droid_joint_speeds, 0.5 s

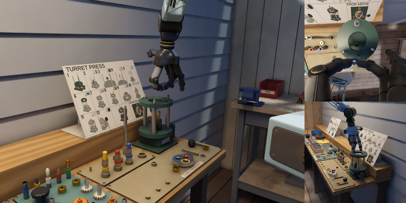R joints -24 50 -37 84 36 51 49, 862 17 268, 12 -1 -99, 31 -95 4, 13, tips 0 -21 158, 30 95 176, 0 15 160, -30 94 176. Torso joints 696. Camera -99 604 488, 85 -47 -24, -48 -88 2

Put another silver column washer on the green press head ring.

[0.25, 0.15, 0.09, -0.30, -0.01, 0.10, -0.20, 1.00, 0.000, 0.000, 0.000, 0.000, 0.000, 0.000, 0.000, 0.000, 0.000, 0.000, 0.000, 0.000, 0.000]
